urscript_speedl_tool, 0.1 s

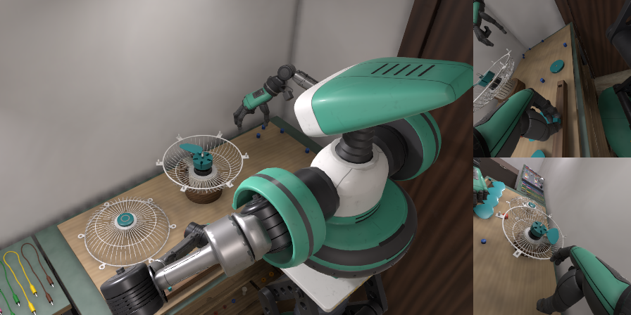R 91 926 1214, -1 100 -1, -99 -1 -17, 78, tips 15 0 124, 23 93 125, 6 93 125, -10 40 65, -22 39 59. L -6 1100 796, 1 100 0, -39 0 -92, 3, tips 15 -36 125, 24 -54 127, 6 -54 125, -10 -40 66, -21 -40 59. Base. Camera 1159, 2 67 75, 100 -4 0

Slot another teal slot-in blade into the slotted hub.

speedl(in_tool([0.000, 0.000, 0.000, 0.00, 0.00, 0.00]), a=5) # right
rq_move(47) # right
set_thumb([0.000, 0.000, 0.000]) # right
set_index([0.000, 0.000, 0.000]) # right
set_middle([0.000, 0.000, 0.000]) # right
set_ring([0.000, 0.000, 0.000]) # right
set_little([0.000, 0.000, 0.000]) # right
speedl(in_tool([0.001, 0.000, -0.052, 0.00, 0.00, 0.00]), a=5) # left
rq_move(255) # left
set_thumb([-0.003, -0.062, -0.004]) # left
set_index([-0.004, 0.052, 0.007]) # left
set_middle([0.010, -0.027, 0.001]) # left
set_ring([0.000, 0.000, 0.000]) # left
set_little([0.000, 0.000, 0.000]) # left
set_base([0.000, 0.000, 0.00])
